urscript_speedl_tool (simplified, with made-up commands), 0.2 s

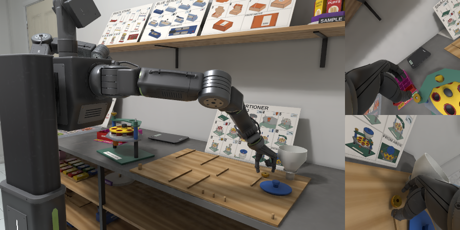R 378 381 969, 0 100 0, 100 0 9, 32, tips 12 9 104, 12 70 106, 6 36 62, -8 34 55, -18 33 50. L -284 88 1316, 0 100 0, -52 0 -86, 32, tips 12 -17 105, 20 -62 106, 5 -61 105, -8 -34 55, -18 -33 50. Base. Camera 420, 0 16 99, 100 -1 0

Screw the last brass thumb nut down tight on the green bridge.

right: speedl(in_tool([0.001, 0.001, 0.031, 0.00, 0.00, 0.00]), a=5)
right: rq_move(171)
right: set_thumb([0.000, 0.008, 0.000])
right: set_index([0.000, -0.010, 0.000])
right: set_middle([0.000, 0.000, 0.000])
right: set_ring([0.000, 0.000, 0.000])
right: set_little([0.000, 0.000, 0.000])
left: speedl(in_tool([0.000, 0.000, 0.000, 0.00, 0.00, 0.00]), a=5)
left: rq_move(153)
left: set_thumb([0.000, 0.000, 0.000])
left: set_index([0.000, 0.000, 0.000])
left: set_middle([0.000, 0.000, 0.000])
left: set_ring([0.000, 0.000, 0.000])
left: set_little([0.000, 0.000, 0.000])
set_base([0.000, 0.000, 0.00])
